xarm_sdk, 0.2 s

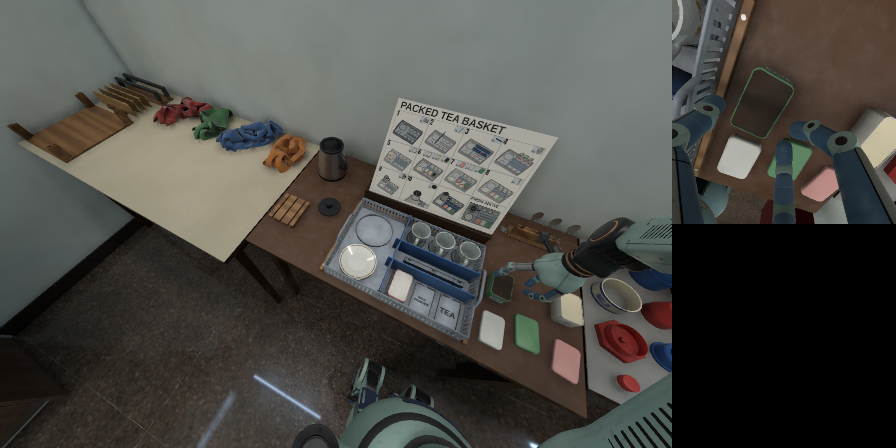R 447 -130 87, 0 0 -100, -4 -100 0, 51, tips 0 -71 147, 13 8 148, -13 7 148. Base. Head 28 58. Camera 34 243 698, 47 25 -85, 48 -88 0
arm.set_servo_cartesian([446.6, -129.9, 86.7, -180.0, -0.2, -2.5])
arm.set_gripper_position(304)
arm.move_thumb(0.0, -70.8, 146.5)
arm.move_index(12.8, 7.7, 147.7)
arm.move_middle(-12.5, 7.4, 147.9)
base.move(0.0, 0.0, 0.0)
head.move(28.4, 57.7)

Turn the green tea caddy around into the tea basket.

arm.set_servo_cartesian([446.6, -129.9, 79.7, -180.0, -0.2, -2.5])
arm.set_gripper_position(273)
arm.move_thumb(0.0, -71.1, 147.0)
arm.move_index(9.8, 5.2, 147.2)
arm.move_middle(-9.4, 5.9, 146.9)
